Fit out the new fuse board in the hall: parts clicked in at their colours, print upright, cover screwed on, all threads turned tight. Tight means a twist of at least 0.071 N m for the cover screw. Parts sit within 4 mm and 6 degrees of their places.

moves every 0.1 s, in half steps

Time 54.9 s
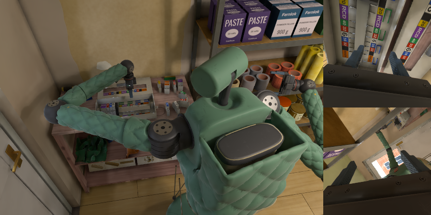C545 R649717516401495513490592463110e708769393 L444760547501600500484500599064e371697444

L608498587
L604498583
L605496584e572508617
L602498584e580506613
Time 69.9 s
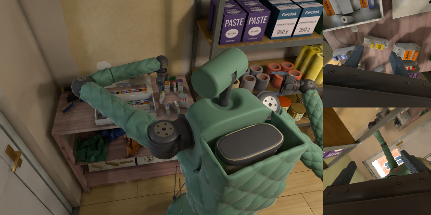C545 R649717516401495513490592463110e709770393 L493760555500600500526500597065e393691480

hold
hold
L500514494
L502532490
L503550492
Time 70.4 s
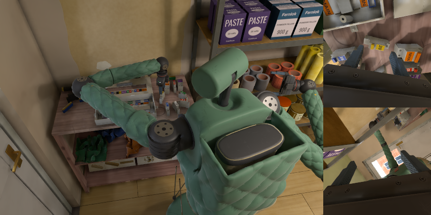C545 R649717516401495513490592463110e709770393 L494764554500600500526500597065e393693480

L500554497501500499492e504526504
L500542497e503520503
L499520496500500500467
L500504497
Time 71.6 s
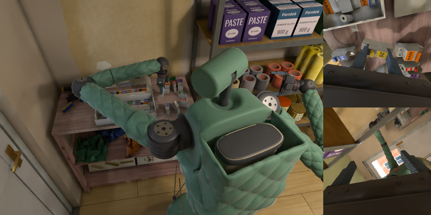C545 R649717516401495513490592463110e708770393 L494760554500600500526500597044e392691480

L463428483500492500500
L430462471500488500500
L401484462500484500500
L383496452500482500500e439500403
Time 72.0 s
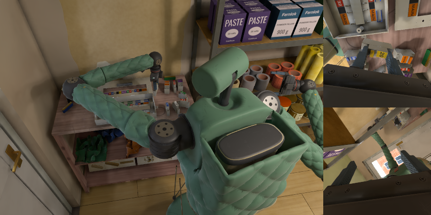C545 R649717516401495513490592463110e708769393 L481750549500600501518499598044e384687468

L377498449500480500500e440498396
L376496448500478500500e444502392
Re503494506 L376496448500478500500e450502389
L373498448500480500500e454504385
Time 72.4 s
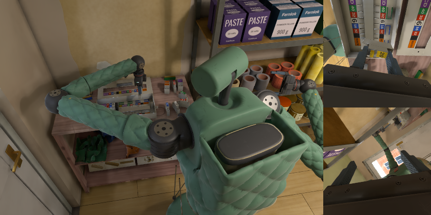C545 R649716516401495513490592463110e708769393 L455750538500600501502499600044e371686444

L379500451499480501500e464508395
L382494454499480501500e470498398
L392500455500482500500
L420496467500488500500
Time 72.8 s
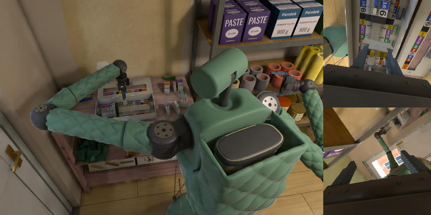C545 R649717516401495513490592463110e709770393 L430750529500600501489500599044e365687421

L451496478500492500500
L477496491
L494498497
hold
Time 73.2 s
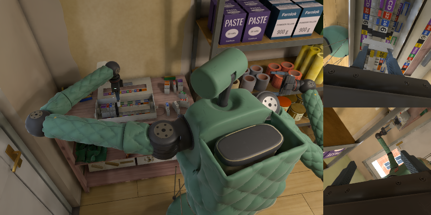C545 R649717516401495513490592463110e709770394 L423750526500600500485500599044e363688415

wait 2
L500496497
hold
L501496499
hold
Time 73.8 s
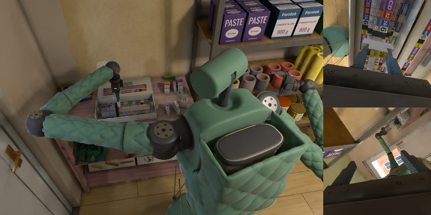C545 R649717516401495513490592463110e709770394 L423750526500600500485500599044e363688415

hold
L501496499
hold
L501504499
L501520499500498503500
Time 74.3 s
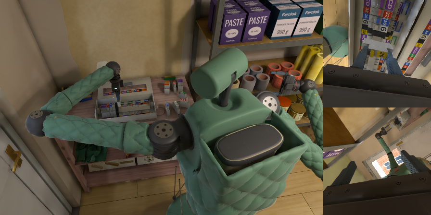C545 R649717516401495513490592463110e709770394 L424751526500600500485500599044e363688415

L501540499
L501560499e501518510
L499562499e501520507
L497554497e501516507
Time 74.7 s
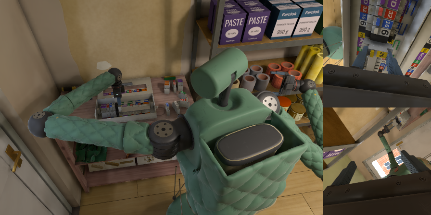C545 R649717516401495513490592463110e709770394 L424763526499600500484500599044e364691417

L497540497
L497528497
L499520496
L500518497
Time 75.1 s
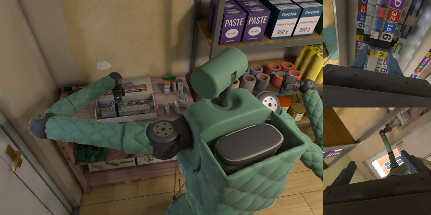C545 R649717516401495513490592463110e709770394 L423770526499600501484499599044e364694417

L501516499
L500516497
L500522497
L499524499
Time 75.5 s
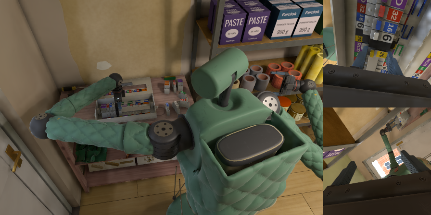C545 R649717516401495513490592463110e709770394 L423771526499600500484500599044e364695417

L500528497
hold
hold
L500514497
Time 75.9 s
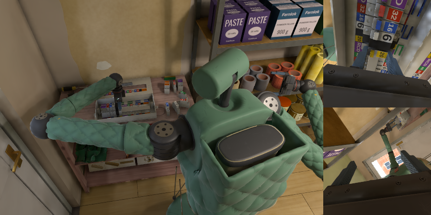C545 R649717516401495513490592463110e709770394 L423771526499600500484500599044e364695418

L500502497500500497511
L500500497
hold
L500498497
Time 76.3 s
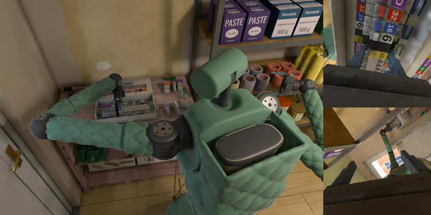C545 R649717516401495513490592463110e709770394 L423772526500600500484500599055e364695417

L500492497
L500474497
L503458500500502500500
L511446506500510500500e501476513
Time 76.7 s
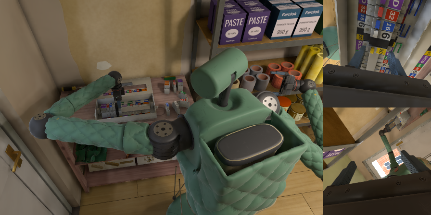C545 R649717516401495513490592463110e709770394 L423766527500600500485500599055e364694417

L528446514500524500509
L561462533500552500500
L589486550500578500500
L608498562500596500500e533500619
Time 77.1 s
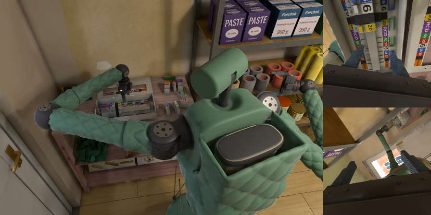C545 R649717516401495513490592463110e709770393 L437760535500600500528500596064e366691428

L617498567500604500500e541496628
L617496568500606500500e550498628
L617496568500606500500e557500626
L618498569500606500500e564500625
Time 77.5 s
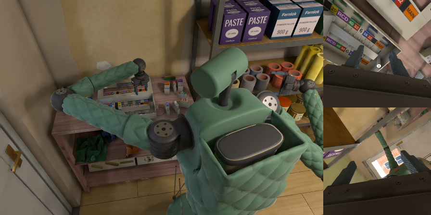C545 R649717516401495513490592463110e709770394 L462760550500600500587500549064e376690454

L620498568500608500500e571502624
L615498566500606500500e575504614
L617496568501606499500e581504611
L614498568501606499500e587504605
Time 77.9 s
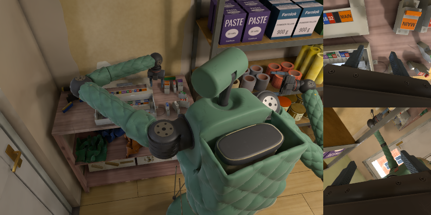C545 R649717516401495513490592463110e709770393 L487760565500600499597500474064e392690479

L613496566500606500500e591504601
L617498568500608500500e601506600
L618498569500608500500e605506593
L613496566503602500500e604506583
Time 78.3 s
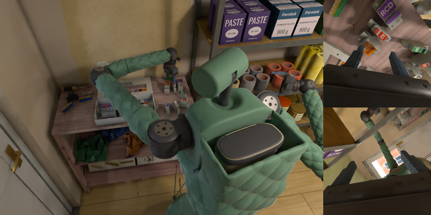C545 R649717516401495513490592463110e709770393 L512760579499600499551499414064e412690499

L604496560503596500500e604504575
L577496545501574499500
L549496527501548499500
L521498513501524499500
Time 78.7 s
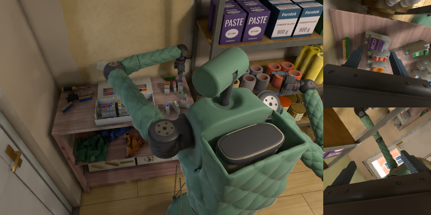C545 R649717516401495513490592463110e709770393 L527760588499600500506500400064e427691510

L506496503
hold
hold
L500498497
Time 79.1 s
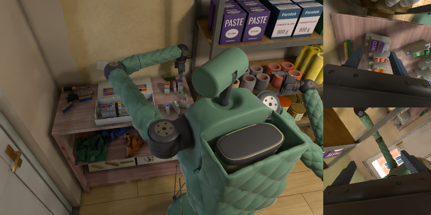C545 R649717516401495513490592463110e709770393 L527760589499600500505500400064e428691510

hold
hold
L497498497
hold
hold
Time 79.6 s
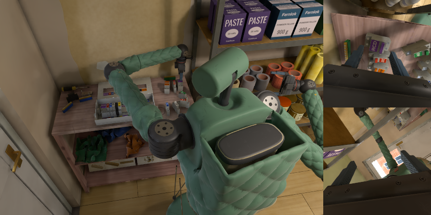C545 R649717516401495513490592463110e709770393 L527761589499600500505500400064e428691510

hold
L499512496500502500500
L497530494
L497546494501502499500
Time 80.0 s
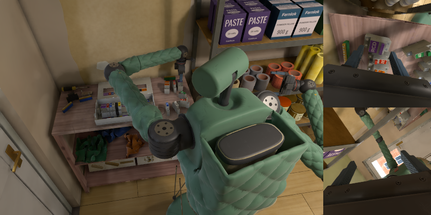C545 R649717516401495513490592463110e709770393 L527764588499600500504500400064e428693510

L499552496501500499493
L500540497e511520506
L500518497500500500468e513508507
L500502497
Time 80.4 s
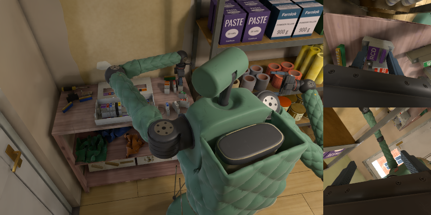C545 R649717516401495513490592463110e709770393 L526772588500600500504500400044e428697510

hold
hold
L499496499
L499480499
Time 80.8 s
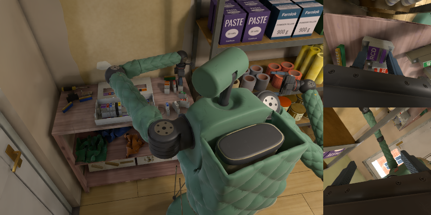C545 R649717516401495513490592463110e709770393 L527772588500600500504500400044e428697510

L499456499
L499418496
Re504500507 L496394493e500448500
L478404483e486448491
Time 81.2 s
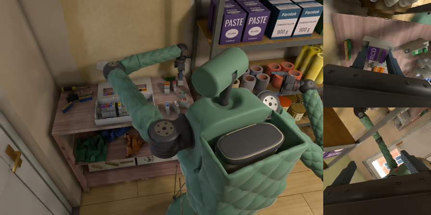C545 R649717516401495513490592463110e708770393 L526755588500600500504500400044e427690510

L454432470500498500500
L421468448
L396486434500496500500
L382496425500496500500e405498423
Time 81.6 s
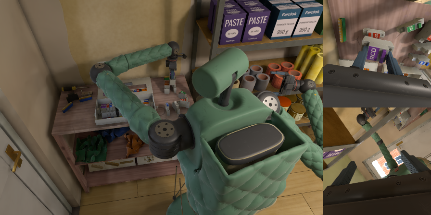C545 R649717516401495513490592463110e709770393 L508750577500600501506501400044e412686499

L379498422500496500500e405498414
L381496421500496500500e412496410
L382498423499496501500e415502404
L379496423499496501500e417502396
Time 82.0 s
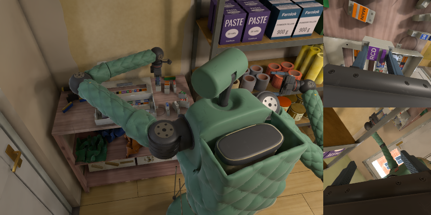C545 R649717516401495513490592463110e709770393 L483750561500600501509501400044e392685479

Re503496509 L380496424500496500500e423502393
L379500423500494500500e427504386
L376496422e432500379
L378502421497496500500e440508379
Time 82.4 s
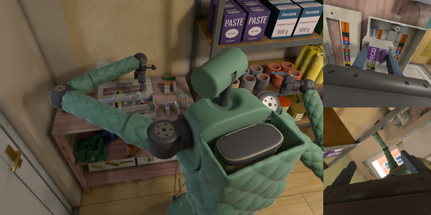C545 R649717516401495513490592463110e708770393 L458750545500600501512501401044e376685454

L378496421499496501500e446504374
L385496425500496500500e457502379
L393496431500496500500
L418496448
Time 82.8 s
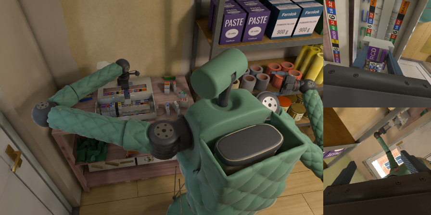C545 R649717516401495513490592463110e709770394 L434750530500600501515501401044e366686427

L447496466499498501500
L476498484
L494496494
hold
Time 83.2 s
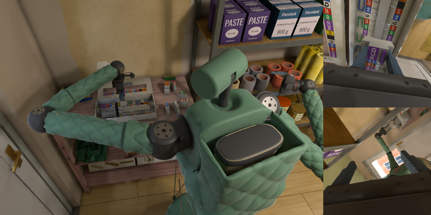C545 R649717516401495513490592463110e709770394 L429750527500600500515500401044e364687420

hold
hold
hold
Re499490501 L501512499e501500507
L503530500501500499500e501506507
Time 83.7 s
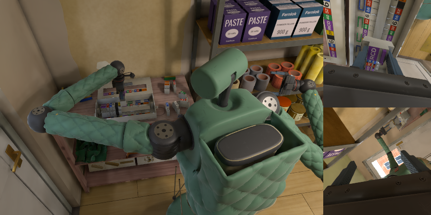C545 R649717516401495513490592463110e709770394 L430751527500600500515500401044e364686420

L503552500e501518510
L500566497e501526510
L499558499
L497550497
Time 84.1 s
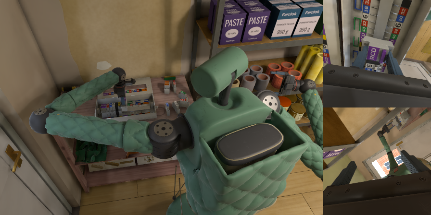C545 R649717516401495513490592463110e708769393 L430764527500600501515500401044e364690421

L497530497
L497524497
L497518497
L500516497
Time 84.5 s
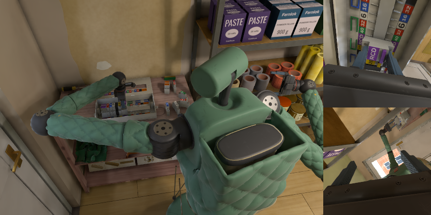C545 R649717516401495513490592463110e708769393 L429770527500600501515501401044e364693421

L500516497
L500524497
L499530499
L499536499
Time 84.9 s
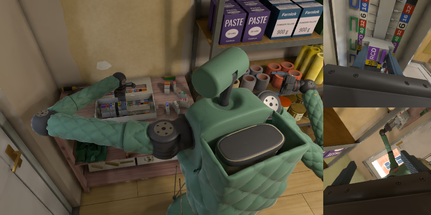C545 R649717516401495513490592463110e708769393 L429770527500600501515501401044e365694421

L499536499
hold
hold
hold
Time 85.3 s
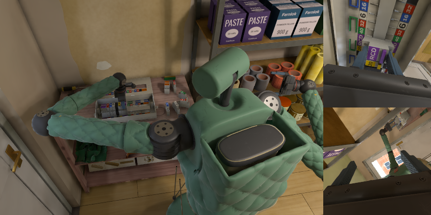C545 R649717516401495513490592463110e708769394 L429771527500600500515500401044e365694422

L500514497
L500502497501500499511
L500500497
hold
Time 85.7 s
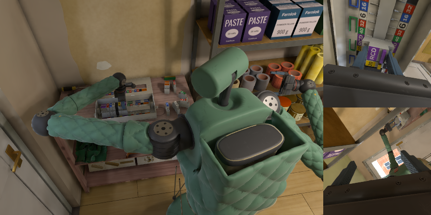C545 R649717516401495513490592463110e709769394 L429771527500600500515500401051e365694421

hold
L501492496
L501476496
L503460497e500480503
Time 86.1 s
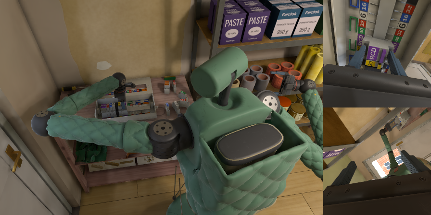C545 R649717516401495513490592463110e708769393 L429770527501600500515500401055e364694421

L513448502500498500500
L528446506500496500509
L561462516500492500500
L593484523499486501500
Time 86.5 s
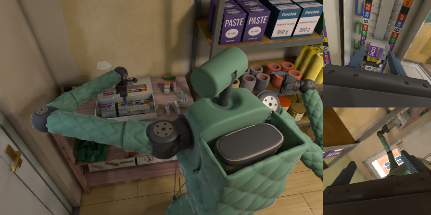C545 R649716516401495513490592463110e708769393 L435761529500600501518501402057e365690425

L620496531500482500500e530500605
L628498534500480500500e537500612
L631498534500480500500e546502618
L633498532500480500500e553506619
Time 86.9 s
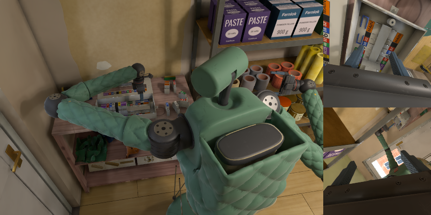C545 R649717516401495513490592463110e708769393 L461760536500600500532500405064e373690448

L633498532501480499500e558504617
L631498531501480499500e567506617
Re503500506 L630498532500480500500e574510612
L633498532499480499500e584514614
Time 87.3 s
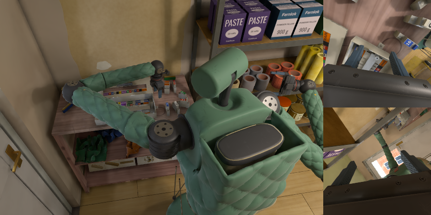C545 R649717516401495513490592463110e708770393 L490760543499600500546500411064e387691472

Re501494504 L631496534500480497500e588508607
L631498531501480499500e592506603
L624498529501480499500
L616494529501482499500
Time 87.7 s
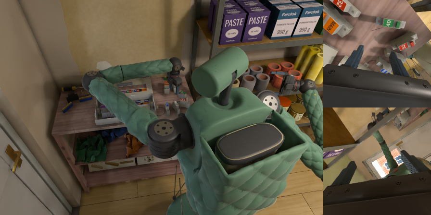C545 R649717516401495513490592463110e708769393 L517760551500600500558500419064e405692493

L589498522501486499500
L554498512501492499500
L523498503
L504498499
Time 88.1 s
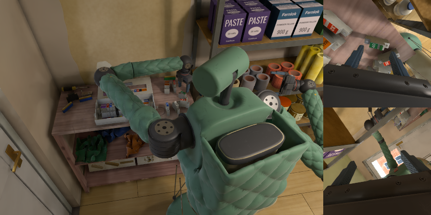C545 R649717516401495513490592463110e708769393 L531760554500600500564500423064e416694502

L500498497500500500500
hold
L500500497
L500512500
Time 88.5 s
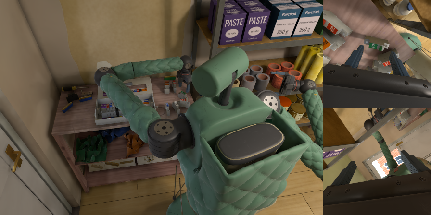C545 R649717516401495513490592463110e708769393 L531761554500600500564500423064e416694502

L501528501e508514506
L501546501500498500500e514522509
L499554499501498501493
L499540496
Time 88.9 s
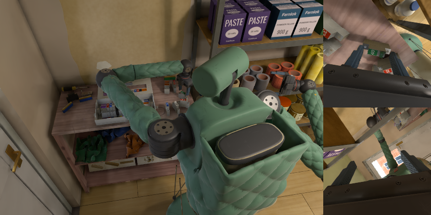C545 R649717516401495513490592463110e708769393 L531770555500600500565500424064e417698503

L499518496500500500468
L500504497
hold
hold
